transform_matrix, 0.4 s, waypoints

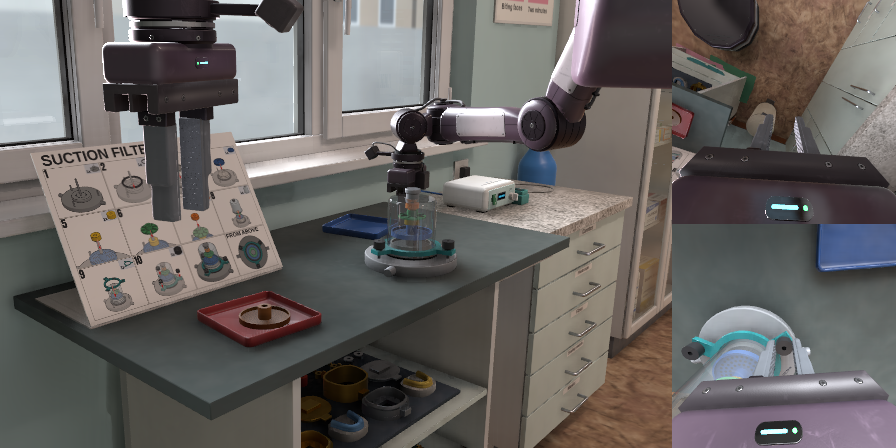R 475 -451 71, -1 0 -100, -11 -99 0, 23. L 400 496 318, 0 0 -100, 0 100 0, 30. Base. Camera 92 948 438, 35 -90 -25, -93 -37 1
right matrix: 0.994 -0.109 -0.006 0.475 -0.109 -0.994 0.003 -0.451 -0.007 -0.002 -1.000 0.071; gripper: 0.023
left matrix: -1.000 0.002 -0.001 0.400 0.002 1.000 0.000 0.496 0.001 0.000 -1.000 0.318; gripper: 0.030
base: 0.000 0.000 0.000

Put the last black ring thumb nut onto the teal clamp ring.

right matrix: 0.881 -0.473 -0.005 0.475 -0.473 -0.881 -0.004 -0.451 -0.003 0.006 -1.000 0.070; gripper: 0.012
left matrix: -1.000 0.001 -0.001 0.401 0.001 1.000 -0.001 0.495 0.001 -0.001 -1.000 0.319
